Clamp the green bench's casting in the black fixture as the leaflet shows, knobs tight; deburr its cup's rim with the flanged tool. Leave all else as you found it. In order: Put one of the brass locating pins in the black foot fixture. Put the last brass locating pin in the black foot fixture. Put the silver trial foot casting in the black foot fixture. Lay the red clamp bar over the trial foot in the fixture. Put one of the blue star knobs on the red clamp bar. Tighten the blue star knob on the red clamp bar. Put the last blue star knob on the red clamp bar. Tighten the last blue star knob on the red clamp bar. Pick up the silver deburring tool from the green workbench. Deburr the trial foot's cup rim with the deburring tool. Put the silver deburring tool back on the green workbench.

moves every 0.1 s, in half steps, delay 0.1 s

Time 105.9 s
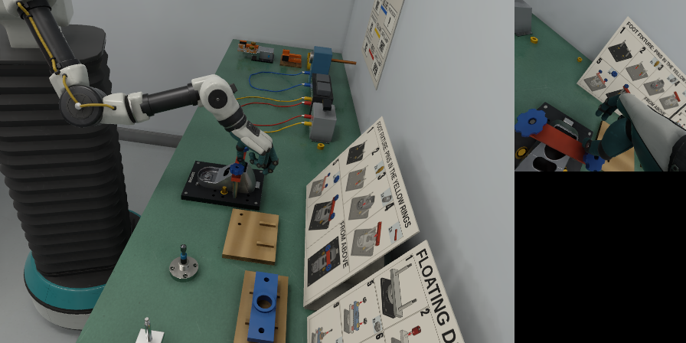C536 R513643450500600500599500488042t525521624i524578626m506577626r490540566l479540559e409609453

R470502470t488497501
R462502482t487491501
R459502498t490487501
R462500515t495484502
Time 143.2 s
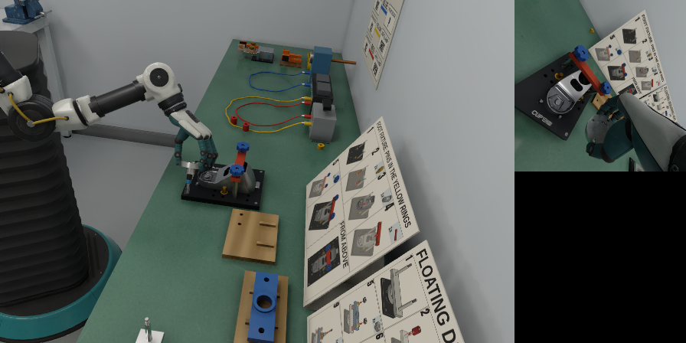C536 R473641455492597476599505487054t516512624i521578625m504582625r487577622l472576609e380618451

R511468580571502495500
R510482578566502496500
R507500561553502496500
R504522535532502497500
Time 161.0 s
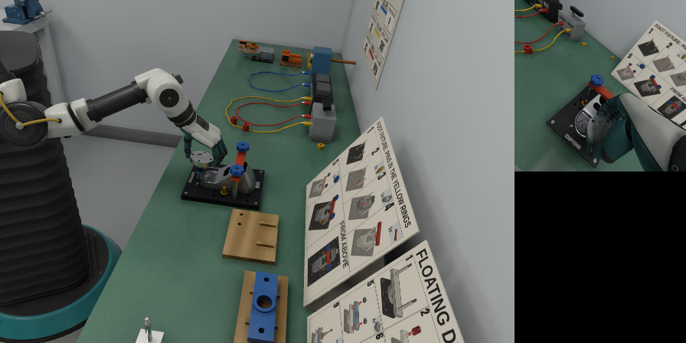C536 R477645463489598514599510509054t515511624i521577626m504581625r488576622l472576609e382614437

R499494502501490498500
R502494501501486498500
R502494501501486498500
R502496501501486498500
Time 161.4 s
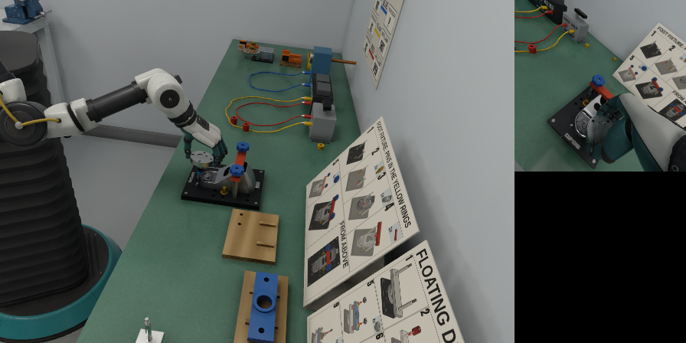C536 R477645463488598513598510516054t515511624i521577626m504581625r488576622l472576609e383613436

R500496500501486498500
R502496501501484498500
R502496501503484499500
R502496501503484499500
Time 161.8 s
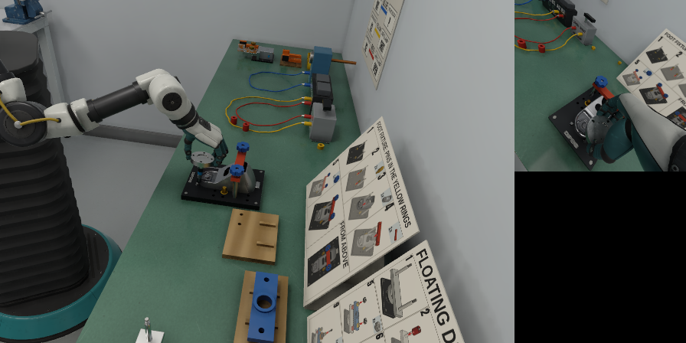C536 R477645463487599512596510525054t515511624i521577626m504581625r488576622l472576609e384612434

R502496501501486498500
R501496503501486498500
R501496503501486498500
R502496501501486498500
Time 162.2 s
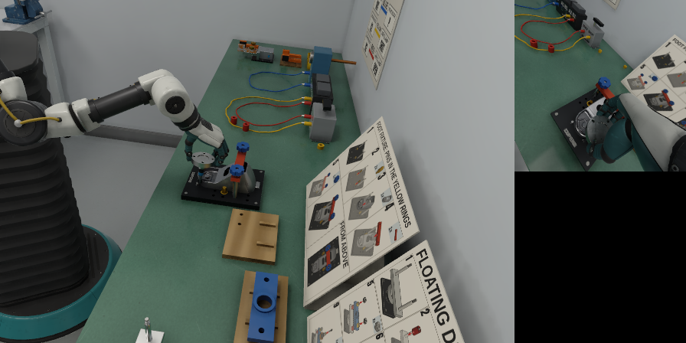C536 R478645462486598511594510534054t515511624i521577626m504581625r488576622l472576609e385610433

R504496502501486498500
R504494502501486498500
R502496501501488498500
R502496501503488499500
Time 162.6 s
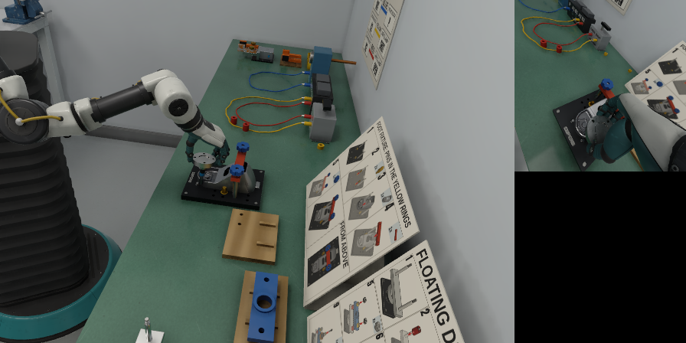C536 R478645462485598509590509542054t515511624i521577626m504581625r488576622l472576609e387609432

R501496503503488499500
R501496503500486500500
R501496503500486500500
R501496503501488498500
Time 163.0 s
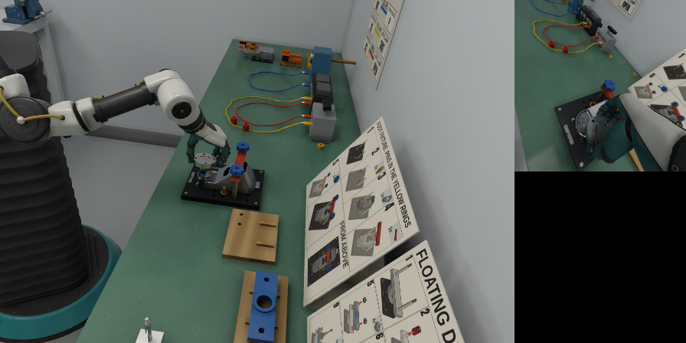C536 R479645461484598508586510551054t515511624i521577626m504581625r488576622l472576609e389608432

R502496501501488498500
R502496501501488498500
R502494501503488499500
R501494503503488499500
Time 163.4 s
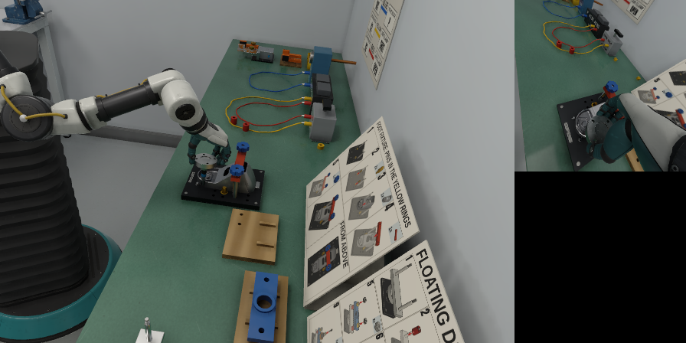C536 R479645461484598507582510556054t515511624i521577626m504581625r488576622l472576609e390607432

R501494503501486498500
R501496503501486498500
R503496504501488498500
R501496503502488501500
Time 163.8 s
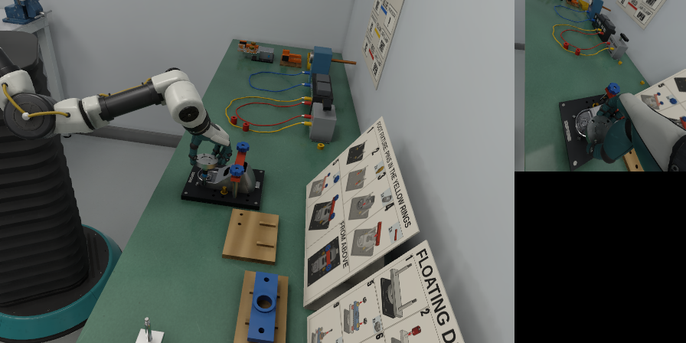C536 R479645461483598506577509563054t515511624i521577626m504581625r488576622l472576609e392605432

R501496503502488501500
R501496503501486498500
R501496503501488498500
R501496503501488498500
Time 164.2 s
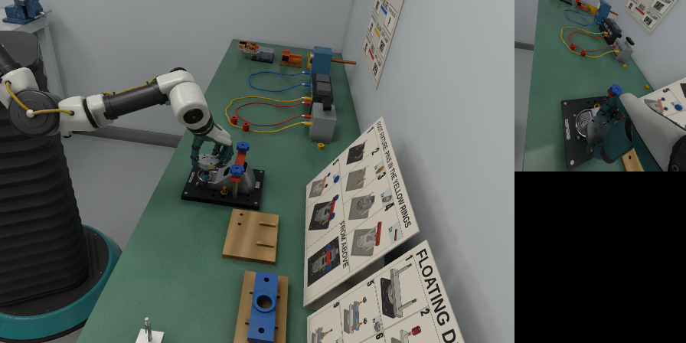C536 R480645460483598504571509570054t515511624i521577626m504581625r488576622l472576609e394604433

R500496504502488501500
R500496504502486501500
R500496504503486499500
R501496503501486498500
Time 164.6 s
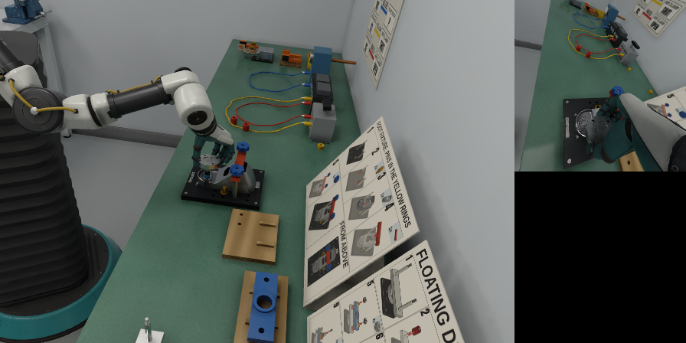C536 R481645460482598503564510576054t515511624i521577626m504581625r488576622l472576609e396603434

R501496503501488498500
R501496503501488498500
R500496504503488499500
R500496504502488501500
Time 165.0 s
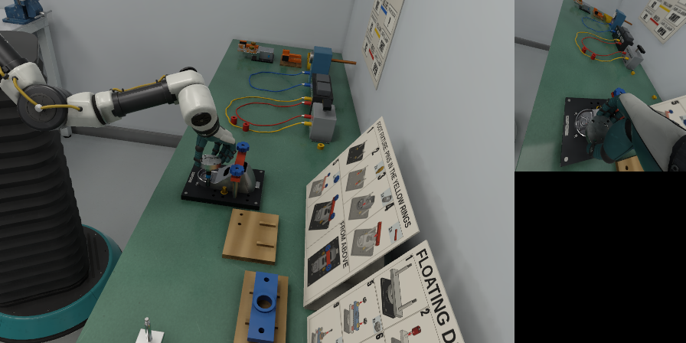C536 R481645460483598501559509580054t515511624i521577626m504581625r488576622l472576609e398601435

R500494504502488501500
hold
R498494504501496498500t502538491
hold
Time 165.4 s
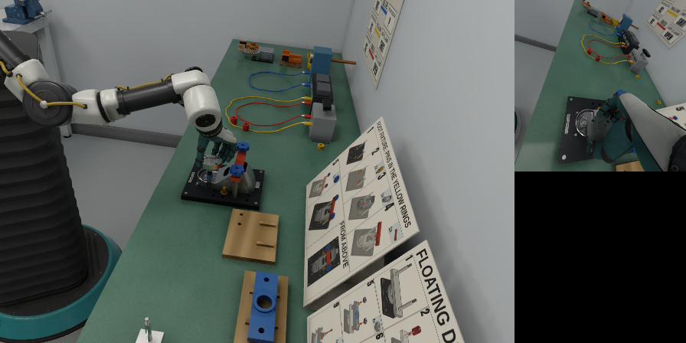C536 R482645460482598500554510584054t515511624i521577626m504581625r488576622l472576609e400600437

hold
R497488496
R497478488
R498458481495508497500
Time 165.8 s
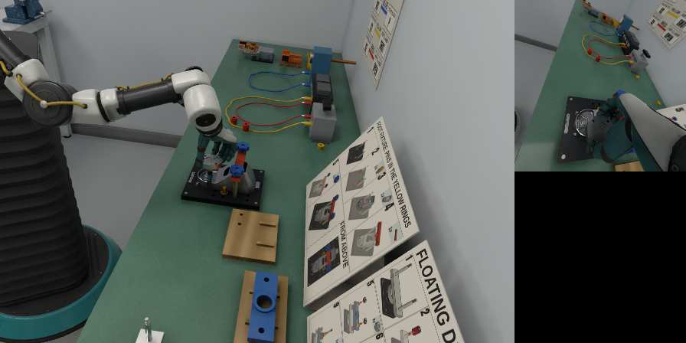C536 R482643459483598500554509584054t515511624i521578626m504581625r488576622l472576609e400600436

R494448480485518493500
R493460477474532486500
R491484472463542480500
R494498471457546473500
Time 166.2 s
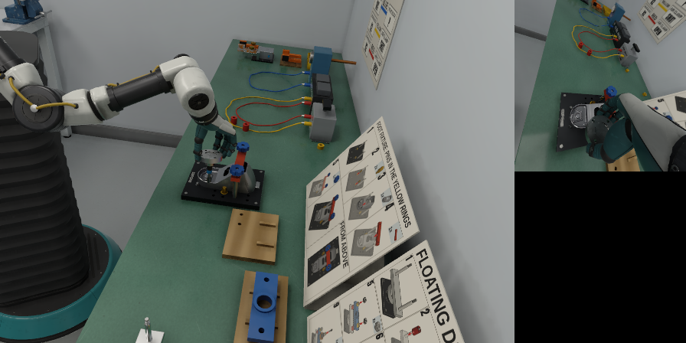C536 R481638454489599488569516571054t515511624i521578626m504581625r488576622l472576609e395603432

R499498469453546469500
R505494471452542462500
R506490472451536459500
R508486477450528455500
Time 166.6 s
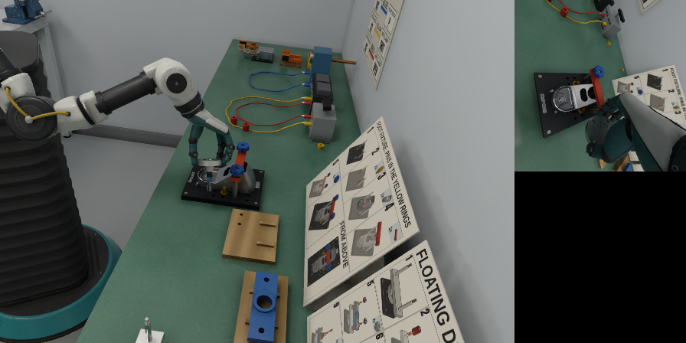C536 R483637447504592460589515543054t515511624i521578626m504581625r488576622l472576609e386612440

R510482483448520451500
R512478493447510449500
R516478503447500449500
R519480516448488451500
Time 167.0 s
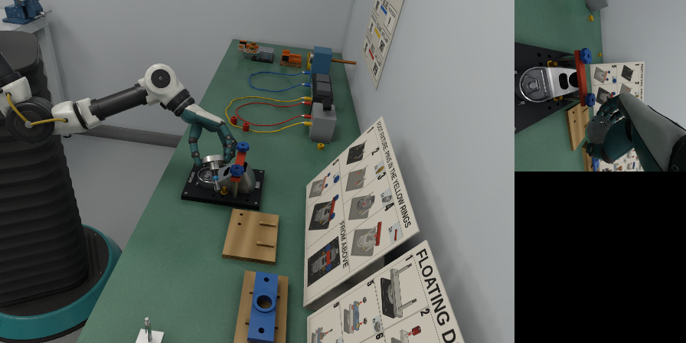C536 R487633443526569432595497533054t515511624i521578626m504581625r488576622l472576609e378619450

R522484528449478454500
R524490542449466458500
R526500554450458466500
R527514561452450475500
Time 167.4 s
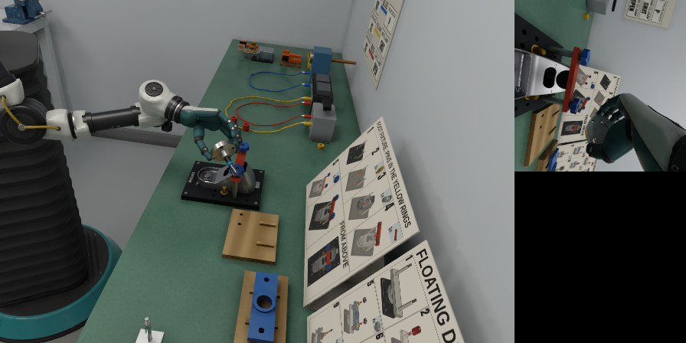C536 R493630450554533423584486553054t516511624i521578626m504581625r488576622l472576609e371622451

R528524564455448483500
R527530555463452494500
R524530544472462498500
R513516524484478501500
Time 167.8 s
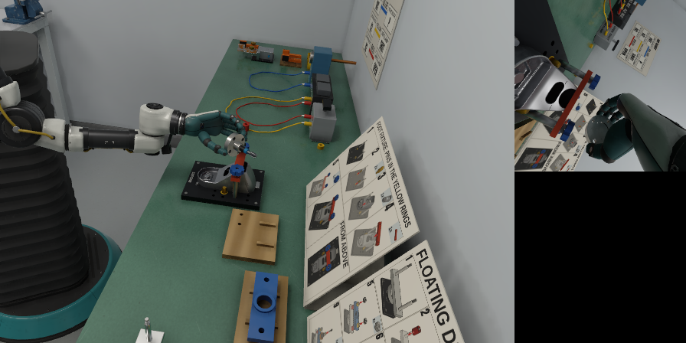C536 R499635461577510438563497578054t516511624i521578626m504581625r488576622l472576609e373621447

R505504509
R500494500
hold
hold
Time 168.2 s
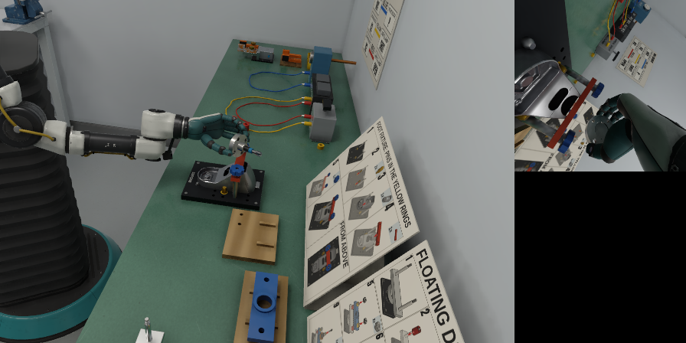C536 R500636462580509441560500580054t516511624i521578626m504581625r488576622l472576609e373620446

R495482482507512499500
R490470460516526499500
R479472435525544498500
R471486420530556501500
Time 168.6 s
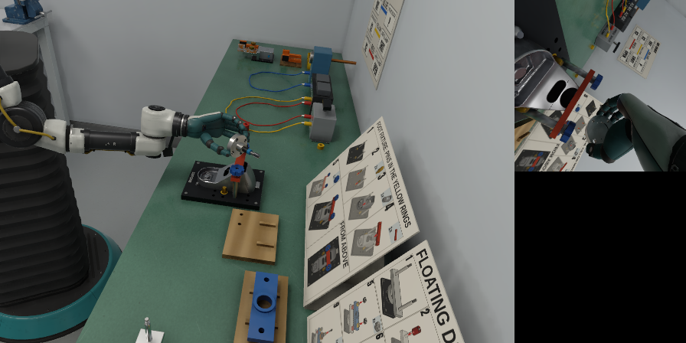C536 R498633455571515431571493570054t516511624i521578626m504581625r488576622l472576609e373621447

R459510413531562504500
R451526415530562507500
R444544425528560511500
R439554436525556514500
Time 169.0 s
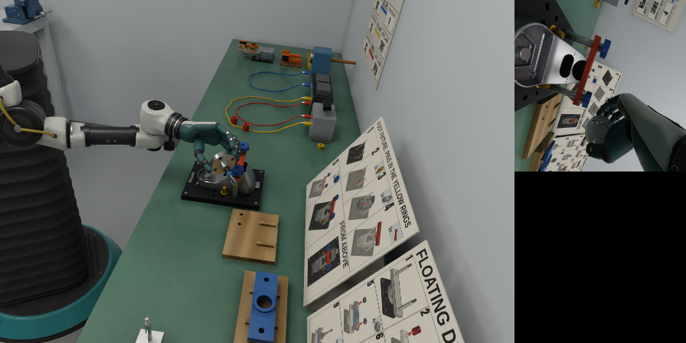C536 R489638438539533414592485536054t516511624i521578626m504581625r488576622l472576609e372621449

R435566450521554516500
R434572458520550518500
R434574467518546517500
R437574475515540516500
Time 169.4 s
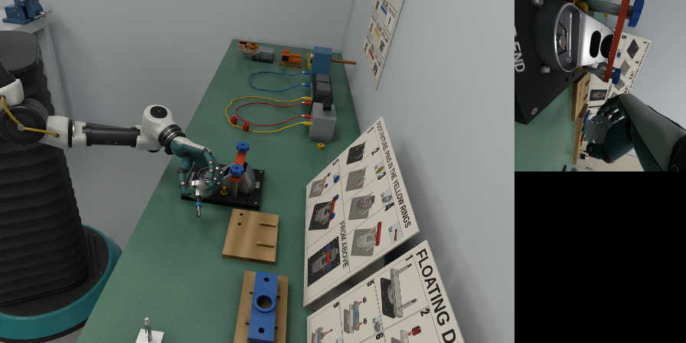C536 R474654429502549413600495499054t516511624i521578626m504581625r488576622l472576609e372621452

R451566486509528513500
R472552494505516509500t500538491r501493498
R487536499503506504500
R496528500
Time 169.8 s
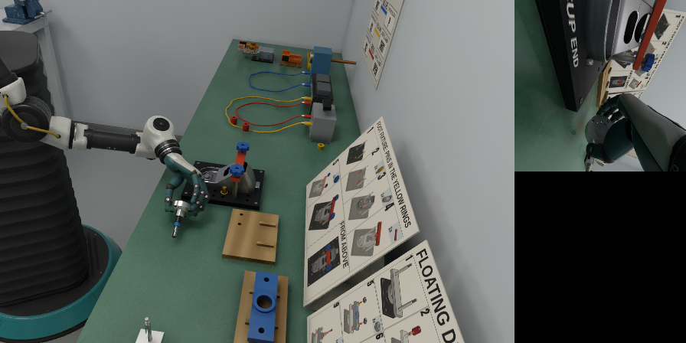C536 R468664427490552415599500489054t515511624i521578626m504581625r488576622l472576609e373621454

R497514501
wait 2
Rt500529495i499485497m500492499r500495499
Rt500510499i500495499m500497499r500498500
Rt500499500i500501500m500501500r500501500l500501500
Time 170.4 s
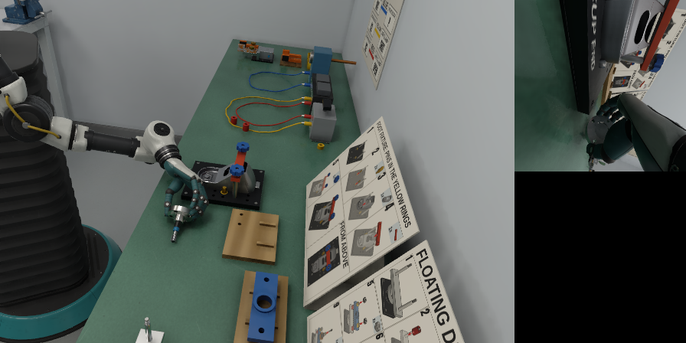C536 R468666427491552415599500489054t515510624i521578626m504581626r487576621l472576609e373621455

Rt500497500i500503500m500503500r500503500l500504500
Rt500496500i500505500m500505500r501505500l500506500
Rt500489500i500514500m500514500r501516500l501513499
R499498502t500492500i500512500m500509500r500513500l501511499
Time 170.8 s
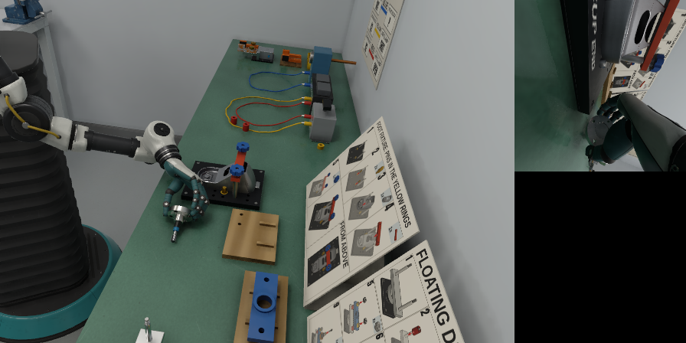C536 R468666427491552415599500489073t515502625i522588626m504592626r488588622l472587609e373621454

Rt500496500i500507500m500503500
R498496504t500501500
R500488513t500502500l500502500
R502480525
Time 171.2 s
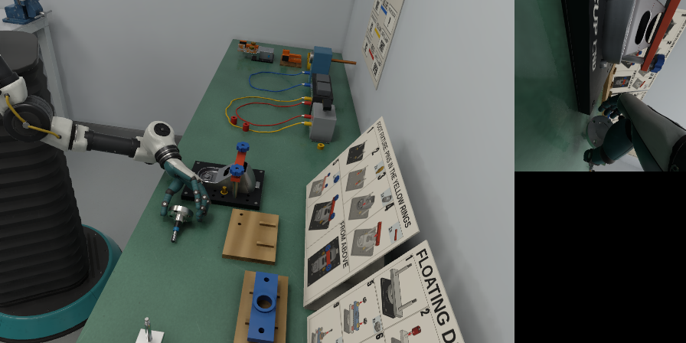C536 R469666428491552415599500489076t515501624i522592626m504592626r488592622l473592608e373621455

R504476535l500502499
R502478534
R501484522
Rl499503499
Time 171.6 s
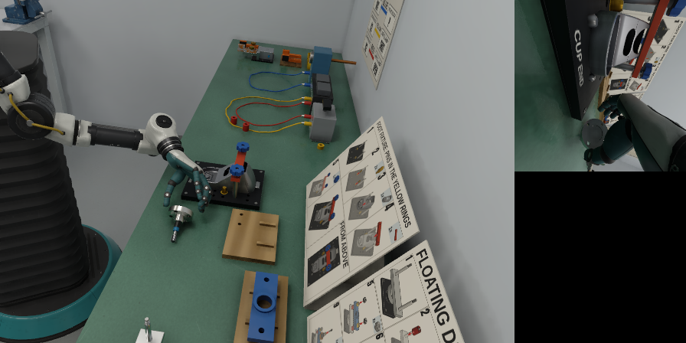C536 R469663434491552415599500489075t515502624i522592626m504591626r488592622l473590609e374621458

hold
hold
Ri499500500m500499500
Rt500497500i498504500m500487497r500492499l500499500
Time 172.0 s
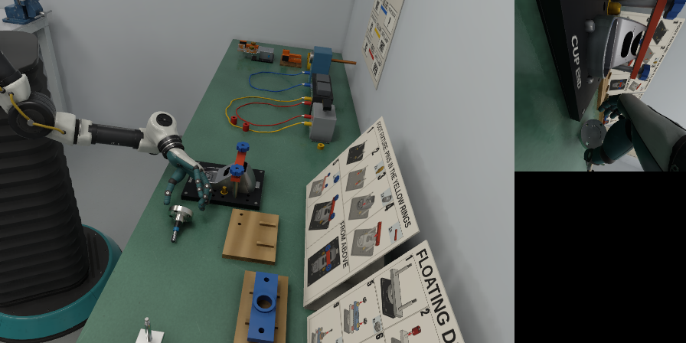C536 R469662434491552415599500489075t515502624i521592626m504591626r488592622l473592608e374621459

Rt500492500i496509500m501465482r500468490l502482503
Rt500488499i495512498m501458463r502451467l506455490
Rt500489499i496509498m502468454r503459451l506450464
Rl503470451
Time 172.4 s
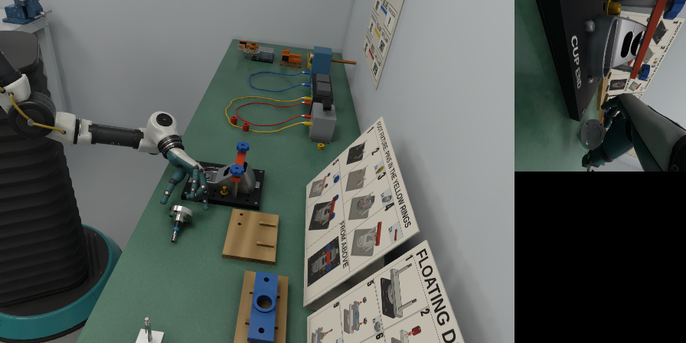C536 R469662434491552415599500489070t515490624i516602625m505547590r489543590l479545599e374621459

Rr501496480l500493464
Rl500502486
Rm500500499r500501495l501500495
Rl500501496
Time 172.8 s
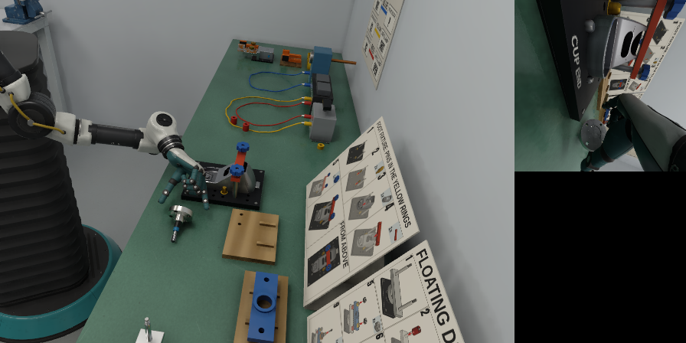C536 R469662434491552415599500489071t515488623i516605624m506543575r490540568l479538562e374621459

Rr500500498l500500498
R497496501t500506501i499497501r500500499l500501499
R496484489519504498500t500510501i499488501
R494468475545506494500t500510501
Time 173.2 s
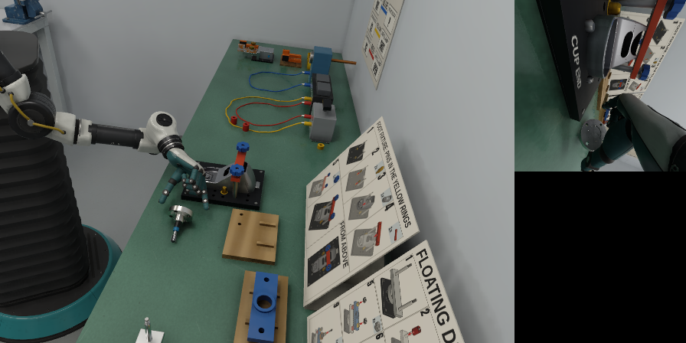C536 R469661433490558419599500487060t515495624i515596626m506543575r490540566l479539560e374621458

R494466466563506492500t500507501i500495500
R495476469569502490500t500504501i500499500
R493490472570500491500t500511501i500492501m500500498r500500498l500500498
R495494473576500489500t500502500i500497500m500500499r500500499l500500499
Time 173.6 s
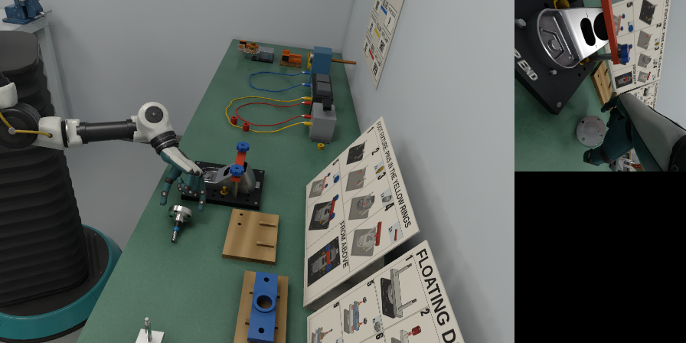C536 R468659427494588453599500486047t515504625i515589626m506544574r490540565l479539559e370620440

R495498473580500489500t500509500i501490500m500500498r500500498l500500498
R494502475585500489500t500496499i500504499m500500501r500500501l500500501
R495506478589500489500
R495508482589500489500i500506500
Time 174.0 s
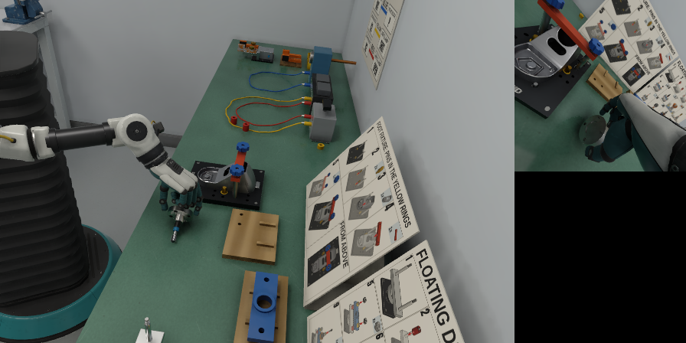C536 R468661425500600499599500487048t515504624i515590625m506543574r490540566l479539559e365608411

R496508485578502490500
R497506488563502492500
R498506490553502491500
R500504491545502492500
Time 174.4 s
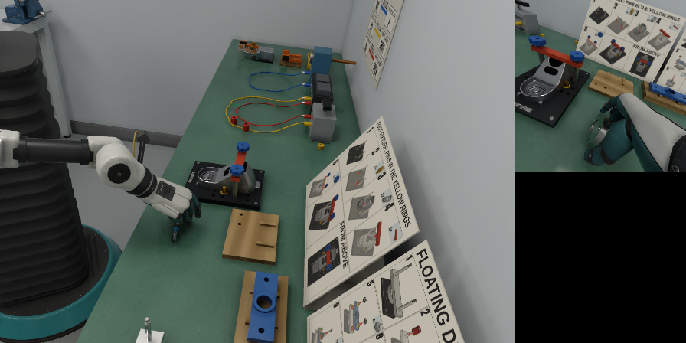C536 R467662424506590542599500487052t515501624i515592626m506544574r490540566l479539560e363595397

R499506493540502494500
R500502496536502495500
R498504499533500496500
R498502499533500496500
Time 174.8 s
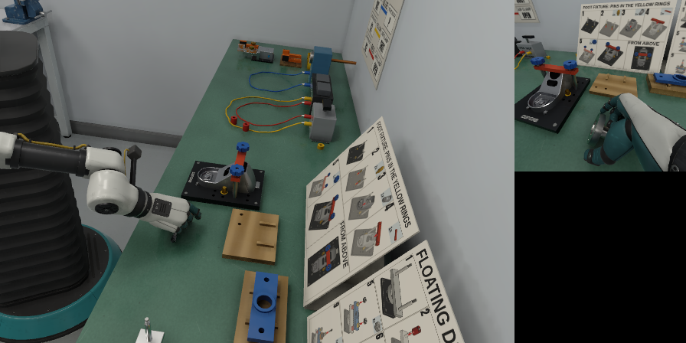C536 R467663424509577563599500486052t515501624i515592626m506544574r490540566l479539560e366591395

R498502499535500496500
R499500502535500496500
R500498504529500496500
R500496504
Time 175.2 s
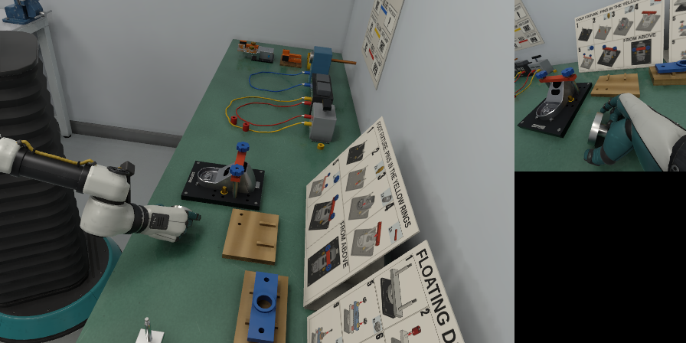C536 R468664424511562578599500485052t515501624i515592626m506544574r490540566l479539560e370592397

hold
hold
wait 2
R502498501500494500500t500504500i500499500
R502500501500488500500t500507500i500496500
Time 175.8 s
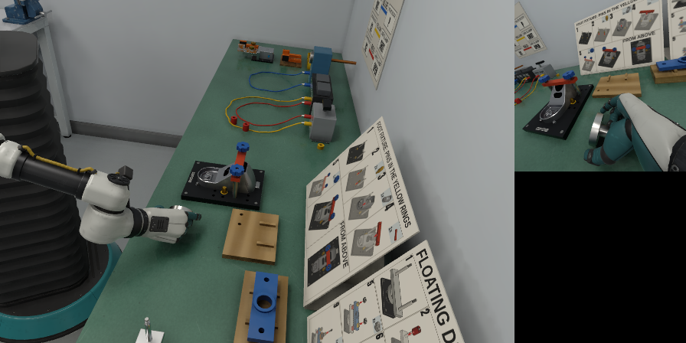C536 R468664424511560579599500486052t515501624i515592626m506544574r490540566l479539560e371593398

R502500501499488502500
Rt500506500i500496500
Rt500505500i500496500
Rt500500501i500496500
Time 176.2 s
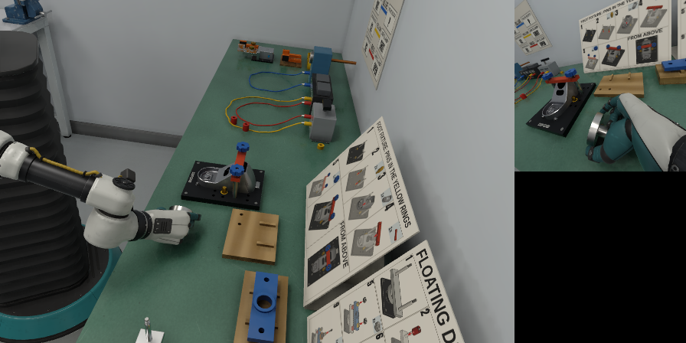C536 R468664424506560580600501492042t515508624i515588626m506544574r490540566l479539560e374594400

Rt500499500i500496500
R499492502i500496500
R501472498496502500500t500498500i500496500
R500452496489502499500t500505500i500495500
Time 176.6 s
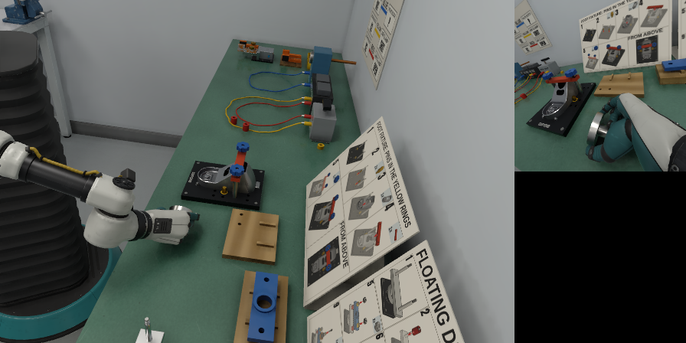C536 R468663423506561579600501491041t515507624i515583626m506544574r490540566l479539560e373593399

R501456489475502502500t501520498i501483498m500500497r500500498l500500498
R500472485465500504500t502534494i503470493r500500497l501500497
R505484480458498505500t503537490i504466489m500500497
R506492478454498505500t501526493i503476492m500500497r500500497l501501497
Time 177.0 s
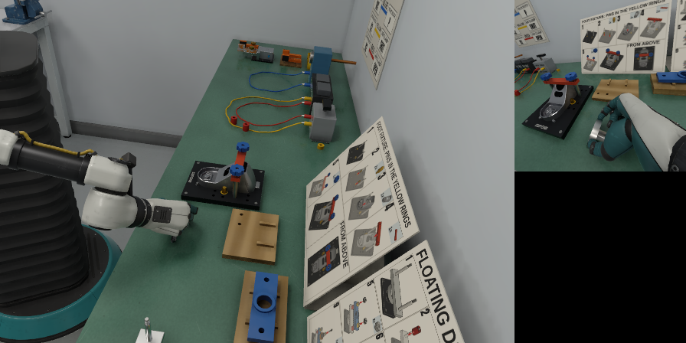C536 R468657419505575566600501491003t517533621i518558621m506544571r490540564l479539557e370584392

R507498481454500505500t500514496i501489497m500500497r500500497
R508498482456502504500t500509498i500493499m500500497r500500497l500500498
R508498482457502502500t498490505i497512506m500500505r500500504l500499504
R503498488471500502500t499492505i498510506
